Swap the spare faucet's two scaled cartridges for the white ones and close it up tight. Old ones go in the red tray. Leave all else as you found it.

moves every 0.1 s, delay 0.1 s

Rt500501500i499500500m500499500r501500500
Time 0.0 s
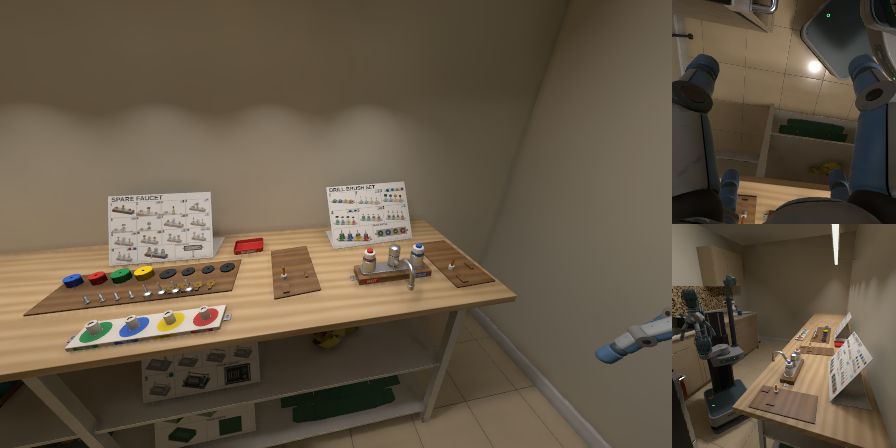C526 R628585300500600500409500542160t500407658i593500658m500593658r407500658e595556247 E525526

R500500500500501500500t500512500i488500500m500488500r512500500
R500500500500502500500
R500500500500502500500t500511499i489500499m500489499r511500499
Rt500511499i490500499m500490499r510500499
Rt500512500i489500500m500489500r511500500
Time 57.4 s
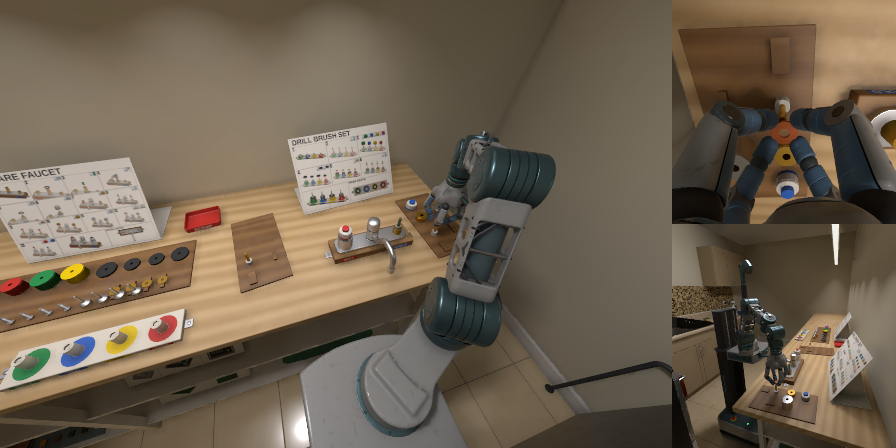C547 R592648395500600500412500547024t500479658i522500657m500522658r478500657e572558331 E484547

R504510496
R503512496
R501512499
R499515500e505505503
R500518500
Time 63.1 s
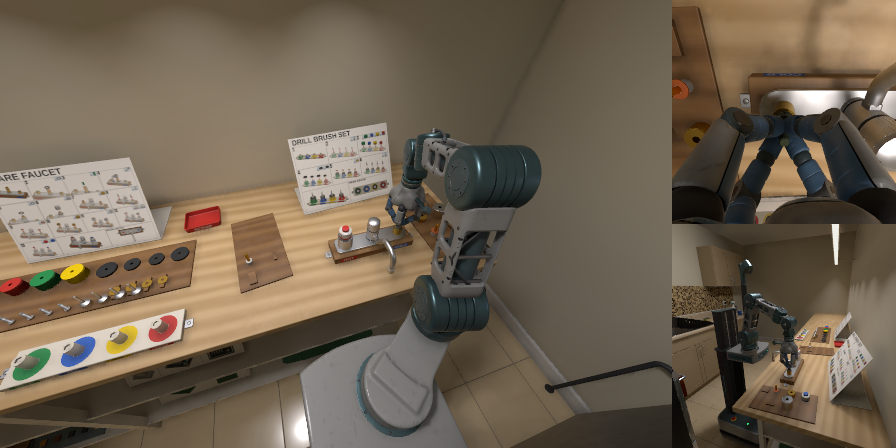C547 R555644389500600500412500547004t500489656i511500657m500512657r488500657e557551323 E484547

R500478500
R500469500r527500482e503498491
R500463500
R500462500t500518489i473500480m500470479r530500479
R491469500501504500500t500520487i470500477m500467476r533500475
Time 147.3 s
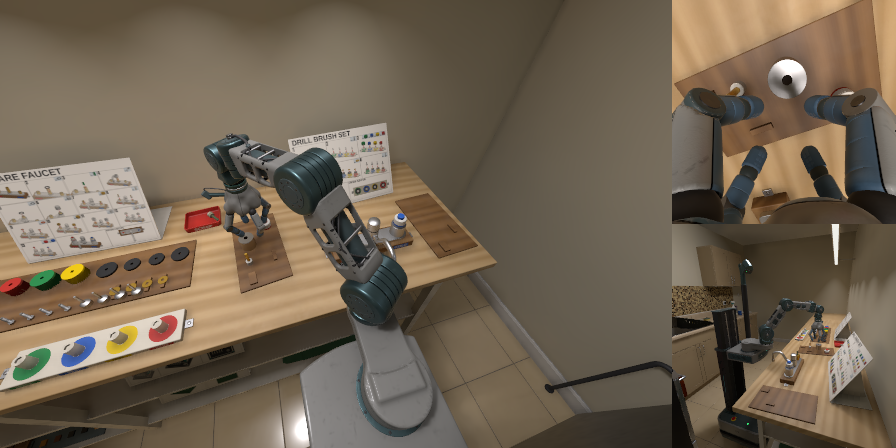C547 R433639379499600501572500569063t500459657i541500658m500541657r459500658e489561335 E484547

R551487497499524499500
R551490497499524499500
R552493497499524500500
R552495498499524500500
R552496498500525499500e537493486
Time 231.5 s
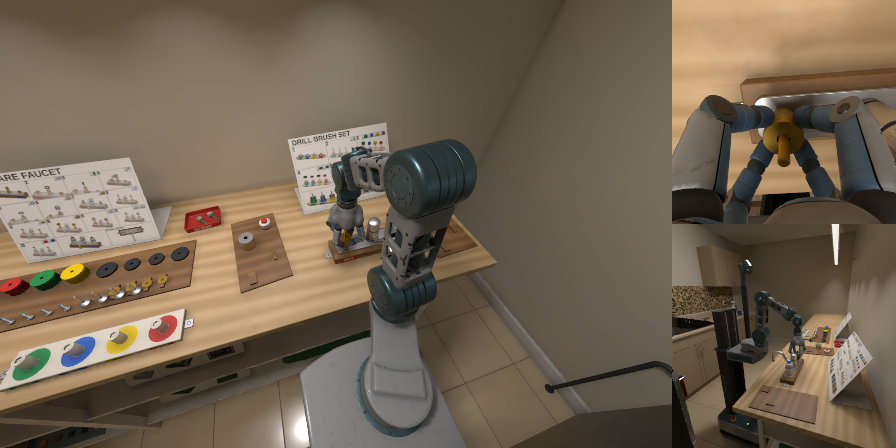C547 R508651375500600500584499446033t500473656i526500656m500525657r474500656e532548318 E484547

Rt500517493i473500486m500472486r527500486
Rt500516493i475500487m500474487r525500487
hold
R499498500
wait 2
R499498500501499501500t500508497i487500494m500486494r513500494
R500498500501497501500t500499500i501500500m500499500r501500500
R500499500500496500500t500498500i502500500m500502500r498500500
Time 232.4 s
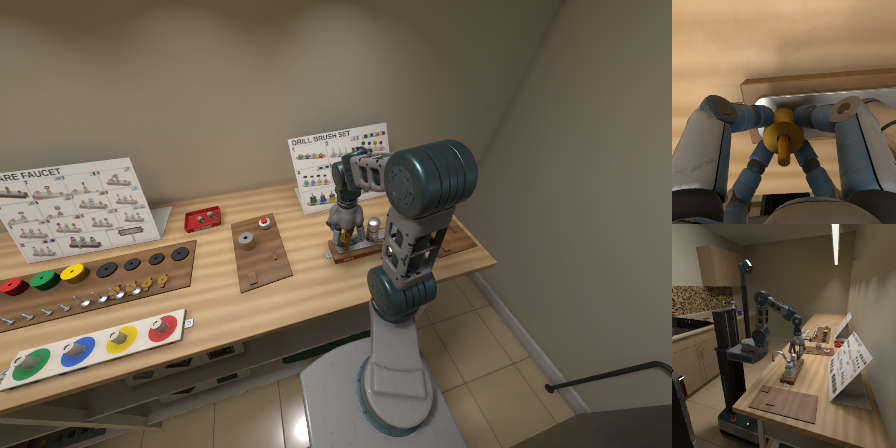C547 R507650375500600500585500447034t500473656i527500657m500526657r473500657e532548318 E484547

R499499500500493500500t500496500i504500500m500504500r496500500
R500500500500474500500
R501500500500454500500t500498500
R501500500500443500500
R500500500500441500500t500499500i502500500m500503500r498500500
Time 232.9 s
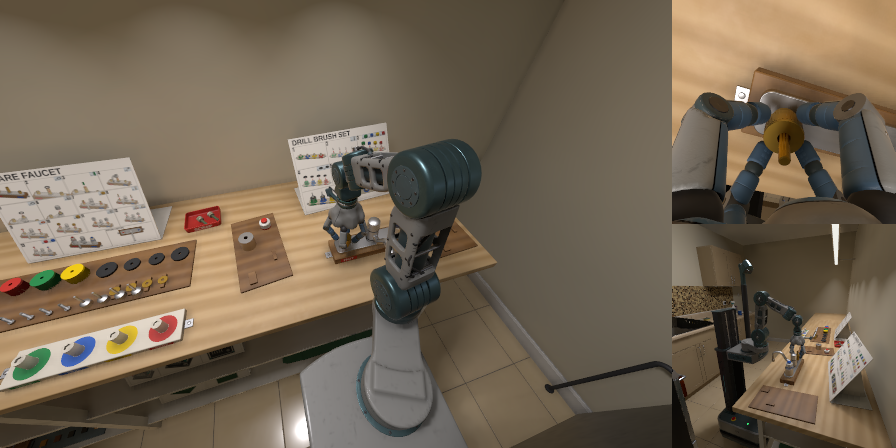C547 R507650375500600500600500492043t500468657i531500657m500530657r469500657e533549318 E484547

R500500500500441500500i502500500
R500500500500441500500t500498501m500503500r498500501
R500500500500441500500i502500501
R500500500500441500500
R500500500500441500500r499500500
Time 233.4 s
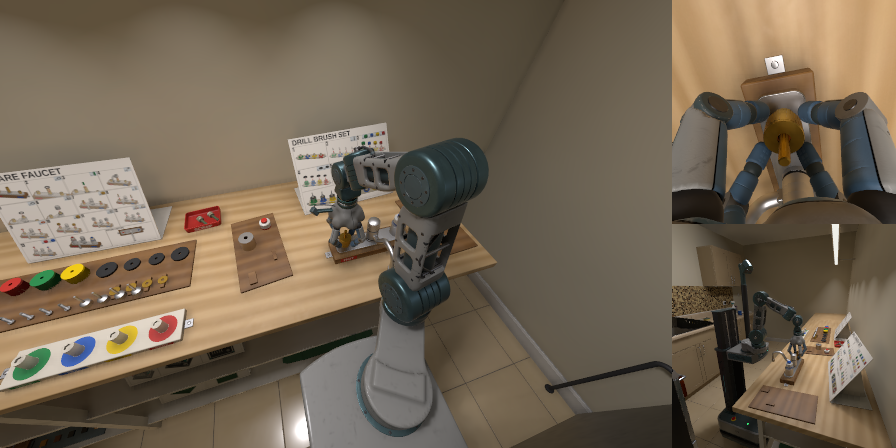C547 R507650375500600500544500590048t500466657i534500658m500534657r467500658e537549320 E484547

R500500500500442500500
R500500500500442500500
R500500500500441499500
R500500500500441499500
R500500500500441500500e507502502
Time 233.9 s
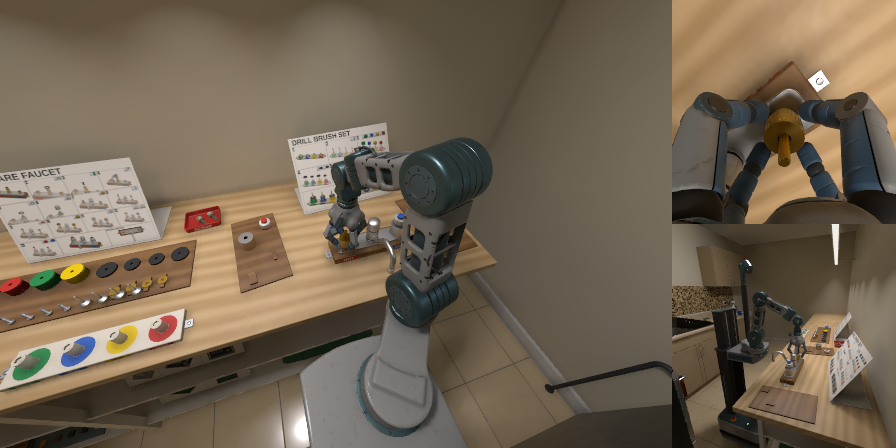C547 R507650375500600500451500587048t500466658i534500658m500534657r466500658e539549321 E484547

R500500500500441500500
R501500500500441500500
R499500500500441500500
R500500500500441500500
R500499500500441500500
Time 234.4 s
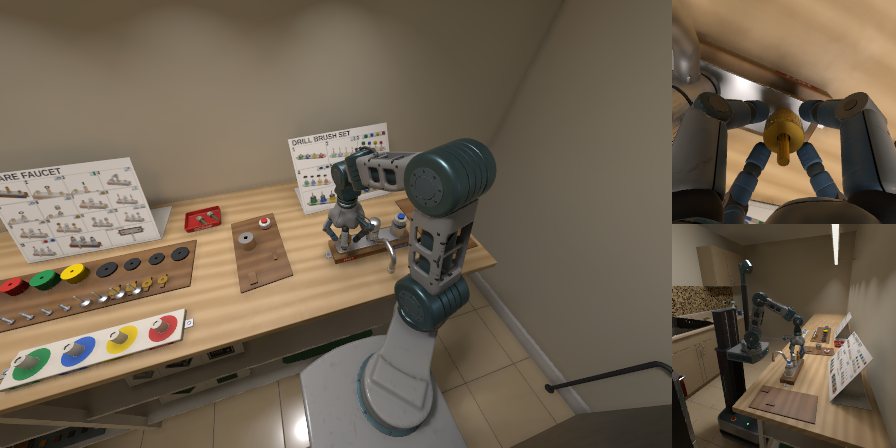C547 R507650375500600500400500498048t500466658i534500658m500534657r466500658e541550322 E484547

R500500500500442500500
R499500500501442500500
R500500500501441500500
R501500500500441500500
R500500500500445499500
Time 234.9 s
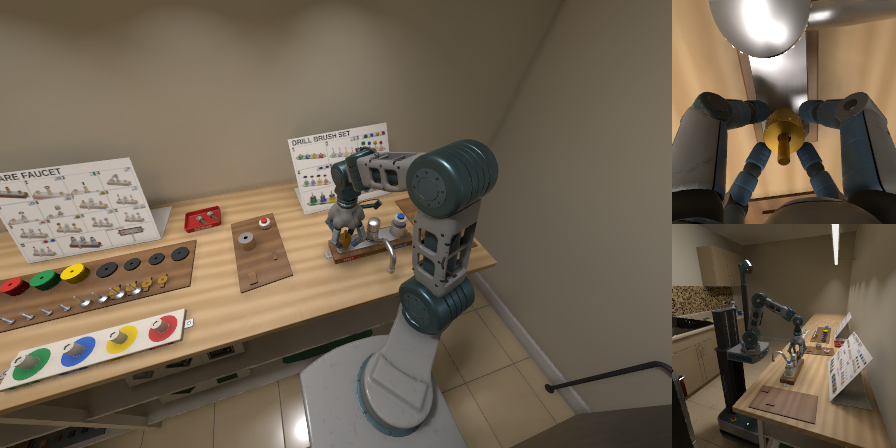C547 R507650375500600500454500411048t500466658i534500658m500534657r466500658e542551322 E484547

R500500500500465500500
R500499500500487500500
hold
R500500500
hold
hold
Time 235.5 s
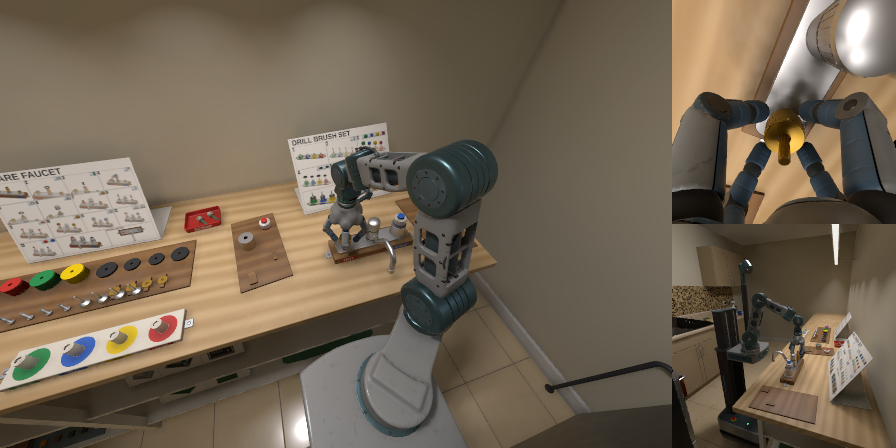C547 R507650375500600500494500400048t500466658i534500658m500534657r466500658e542551322 E484547

R500501500
hold
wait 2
R500500500500501500500t500505500i494500500m500495500r505500500
R500500500500503500500
R500500500500504500500t500505500i494500500m500495500r505500500
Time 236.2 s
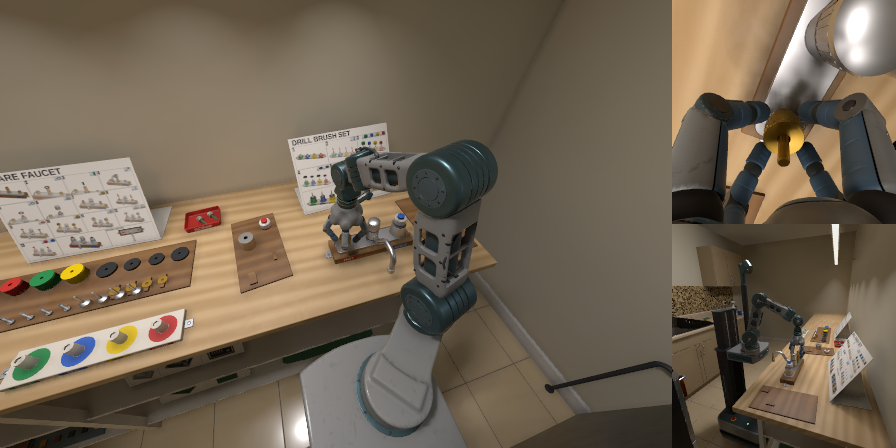C547 R507651375500600500493500400044t500469658i532500658m500532657r468500658e542551322 E484547

R500500500500503500500t500505500i494500500m500495500r505500500
R500500500500503500500t500505500i494500500m500495500r505500500
R500500500500507500500t500501500i498500499m500499500r501500500
R500500500500526500500t500510496i484500493m500486494r515500494
R500500500500546500500t500519490i471500484m500472485r528500485
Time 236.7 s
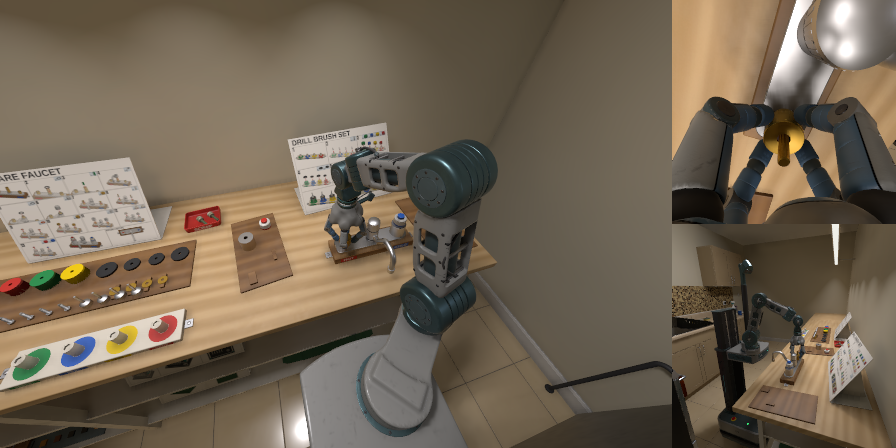C547 R507650375500600500481500402037t500472658i527500658m500528658r472500658e542551322 E484547

R500500500500557500500t500526485i462500475m500463476r538500476
R500500500500559500500t500524486i462500476m500463477e501500499
R500499500500559500500i463500477m500464478r536500478
R500499500500559500500
R500499500500559500500t500523488
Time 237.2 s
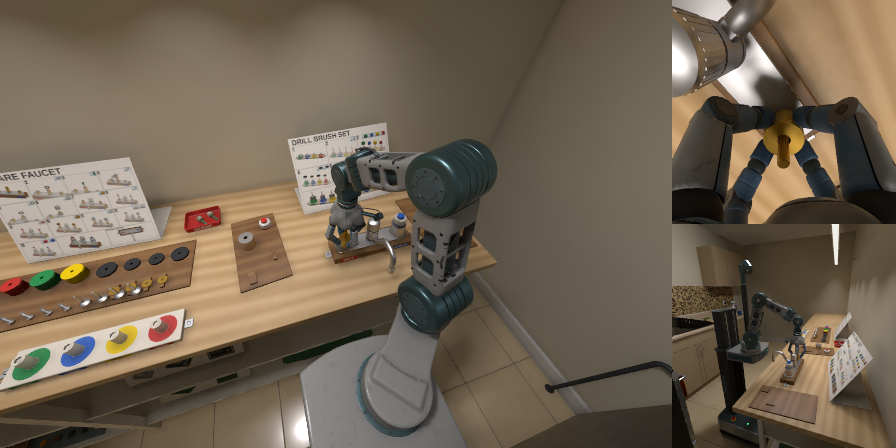C547 R507651375500600500406500466033t500474656i526500657m500526657r474500657e541551322 E484547

R500499500500558500500
R500499500500558500500
R500499500500559500500
R500499500500559500500
R500499500500559500500
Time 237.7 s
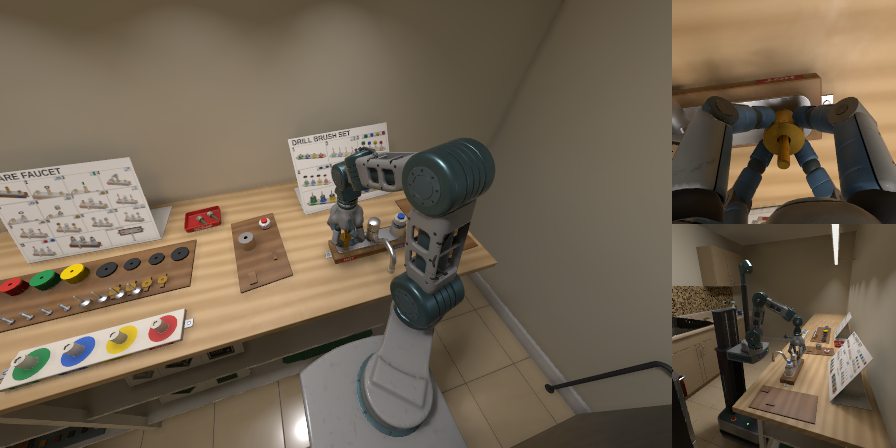C547 R507651375500600500425500566033t500474656i526500657m500526657r474500657e540550321 E484547

R500499500500559500500e499499500
R500499500500559500500
R500499500500558500500
R500499500499558500500
R500499500500559501500
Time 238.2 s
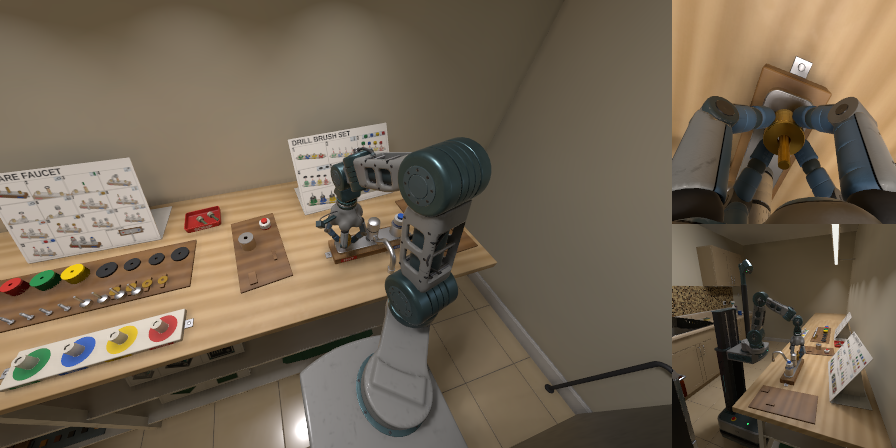C547 R507651375500600500522499598033t500474656i526500657m500526657r474500657e538549321 E484547

R501499500500559501500
R500499500500559500500
R500499500500559500500
R500499500500559500500
R501499500500559500500t500518492i470500483m500471484r529500484e496500498
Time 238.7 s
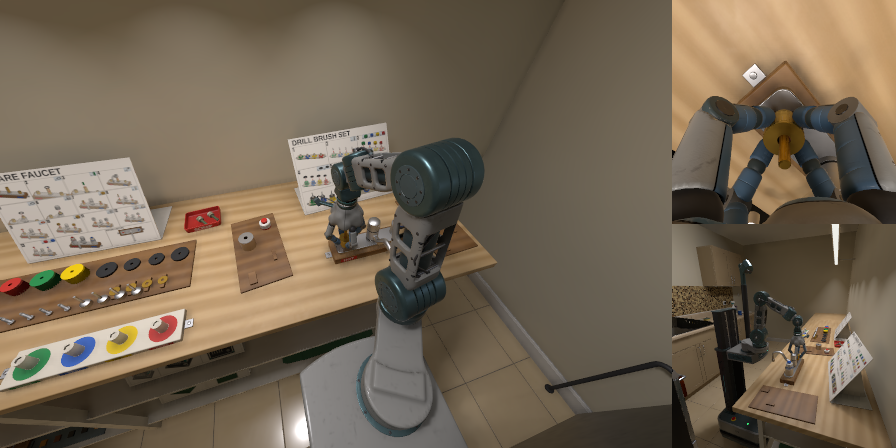C547 R507651375500600500596500528033t500474656i526500657m500526657r474500657e535549319 E484547

R500499500500559500500t500518491
R500499499500556501500t500521490i466500480m500467481r533500481
R500499499500537500500t500523488i463500477m500464478r536500478
R500499499500516500500
hold
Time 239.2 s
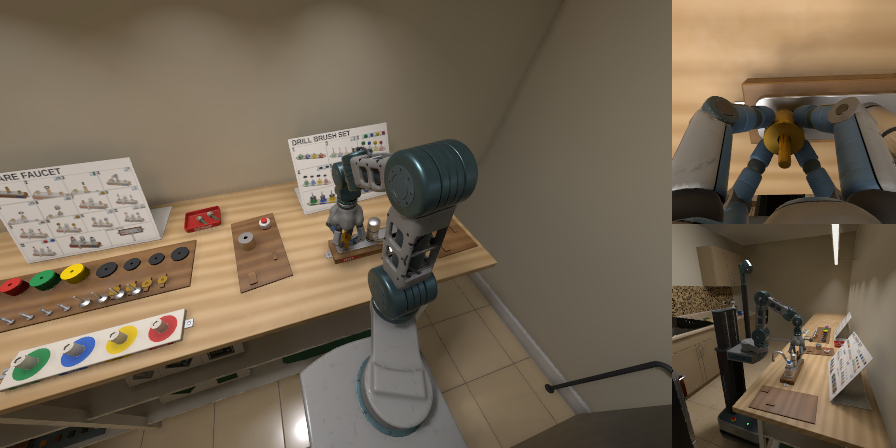C547 R507651375500600500586500449033t500474657i526500657m500527657r474500657e532548318 E484547

hold
R500499499500502500500t500518492i471500484m500472485r528500485
R500499499500501500500t500506498i489500496m500490496r510500496
R500499500500500500500t500499500i501500500m500501500r499500500
R500499500500500500500t500497500i503500500m500503500r497500500
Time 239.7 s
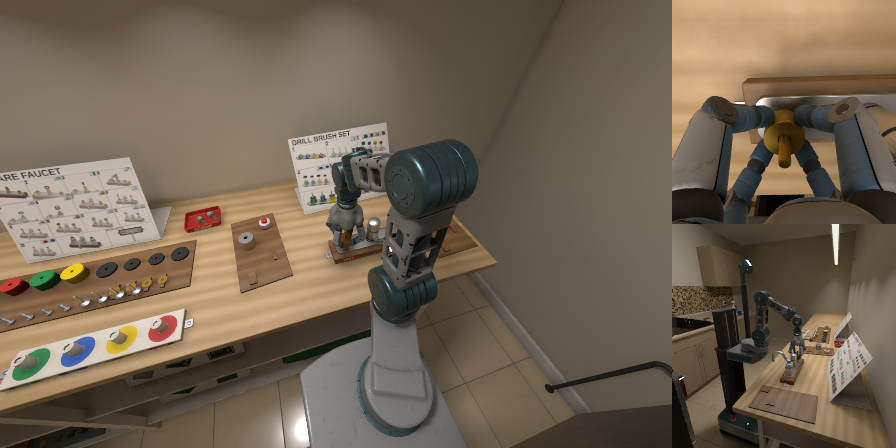C547 R507651375500600500587500451035t500473657i527500658m500527657r473500657e532548318 E484547

R501496500t500495500i505500500m500505500r495500500
R501492499t500484500i516500499m500515500r484500500
R500486499500503500500r486500500
R499480500500505500500t500491500i510500500m500510500r490500500
R499472500500504500500i503500500m500503500r497500500
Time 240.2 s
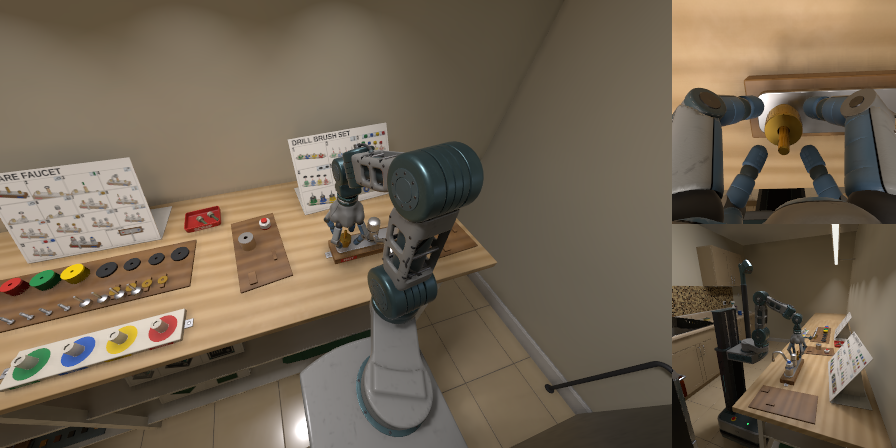C547 R507646375500600500586500449065t500458657i542500657m500542658r458500658e533548316 E484547

R497468500500500500500
R484472501500492500500
R469480502499483500500
R454489503499476499500
R446494503500473499500
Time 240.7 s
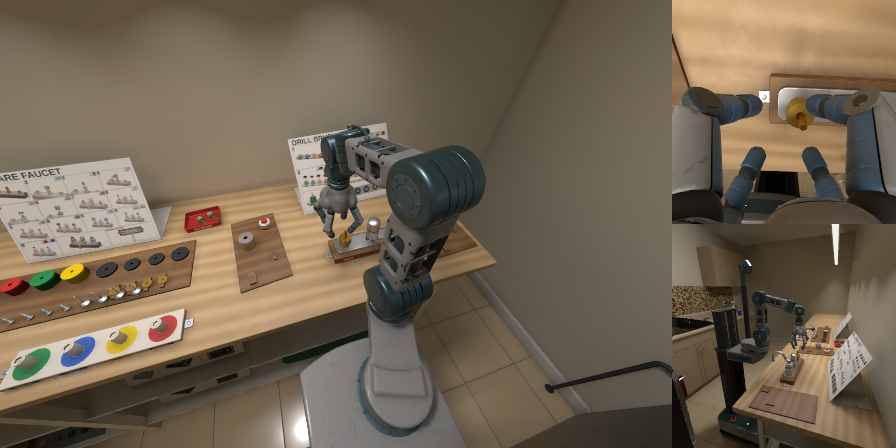C547 R499633375500600500592500461067t500457657i543500658m500543658r457500658e532548313 E484547

R443497503500472500500e474503521
R443499503500471500500e472504522
R443501503500471501500
R442503503500472501500
R443505503500472501500
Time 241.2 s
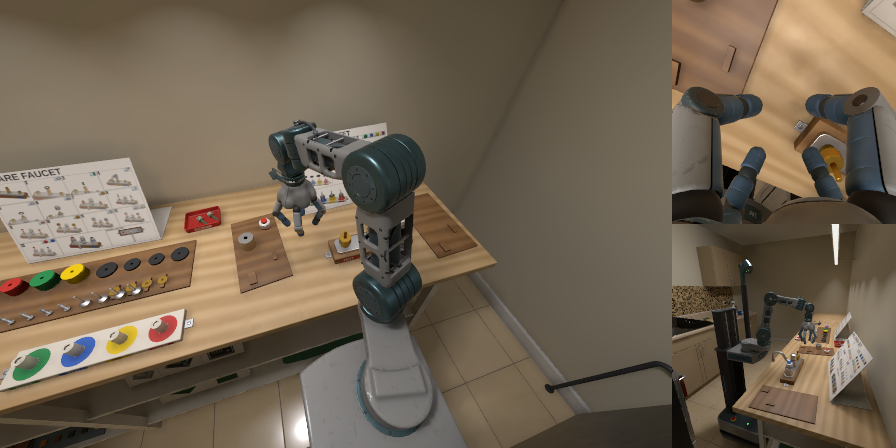C547 R469632377500600500599500512067t500457657i543500658m500543658r457500658e517550324 E484547

R444506504501472501500
R444508504501472501500
R444511503501472500500
R445515503500472500500
R447518503500472501500
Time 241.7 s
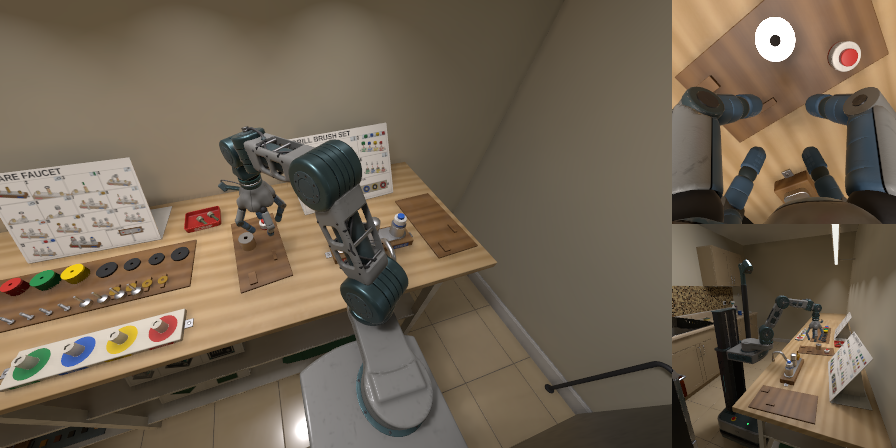C547 R439637378501600500580499560067t500457657i543500658m500543658r457500658e495557332 E484547

R453525503501473501500
R463529503501475501500
R478525502501482501500
R491517502500490501500
R499508500
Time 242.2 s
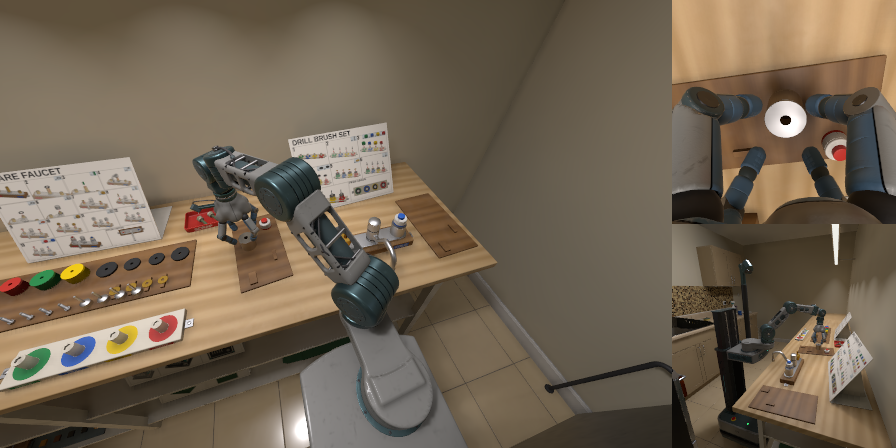C547 R420649379501600500549500587067t500457657i543500658m500543658r457500658e477569337 E484547

hold
hold
hold
hold
R500509501
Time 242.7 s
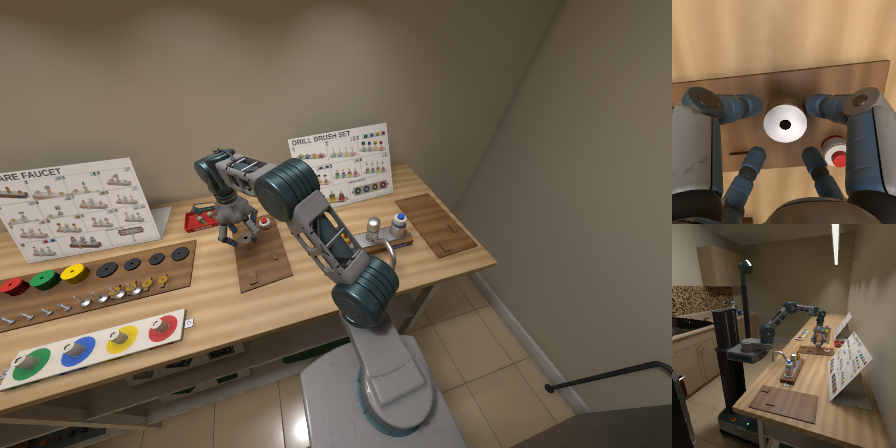C547 R420650379500600500547500588067t500457657i543500658m500543658r457500658e476569338 E484547

R501517502
R501521502
R501517501
R500510500501499500500
hold
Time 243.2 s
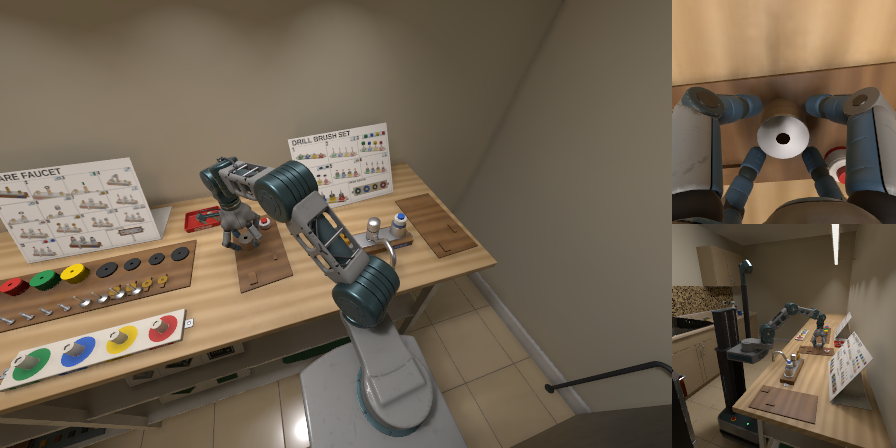C547 R420658380500600500547500588067t500457657i543500658m500543658r457500658e475571339 E484547

hold
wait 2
Rt500504500i495500500m500495500r505500500
hold
Rt500504500i495500500m500495500r505500500
Rt500504500i495500500m500495500r505500500
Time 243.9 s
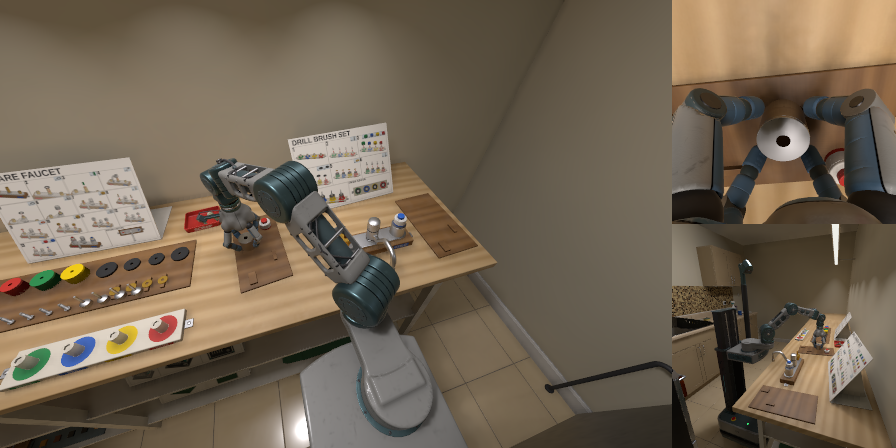C547 R420659380500600501547499588059t500460657i539500658m500539658r461500658e475571339 E484547

Rt500504500i495500500m500495500r505500500
Rt500504500i495500500m500495500r505500500
Rt500504500i495500500m500495500r505500500
Rt500504500i495500500m500495500r505500500
Rt500499500i499500500m500499500r501500500
Rt500509497i485500494m500485494r516500494
Rt500519492i471500486m500471486r530500486
Rt500526488i461500478m500462478r539500478
R500498500t500524488
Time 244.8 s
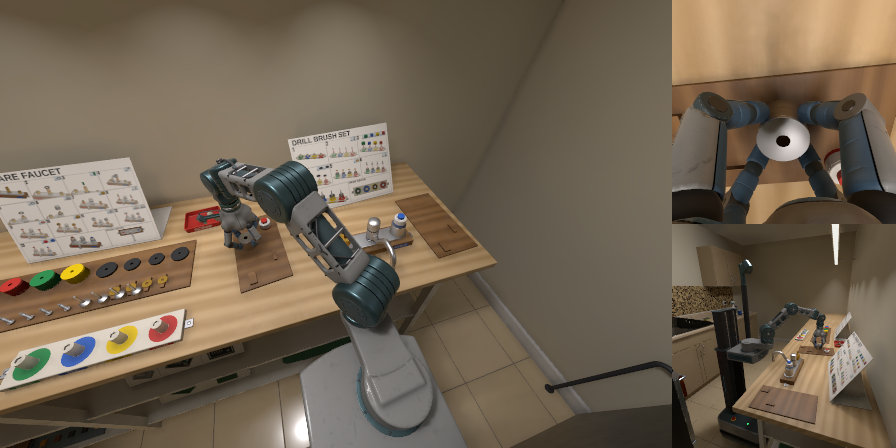C547 R420659380500600501547499588044t500467657i532500657m500531657r468500658e475571339 E484547

R500490500i463500479
R500481500t500523489
R500472500
R502466499
R510461499
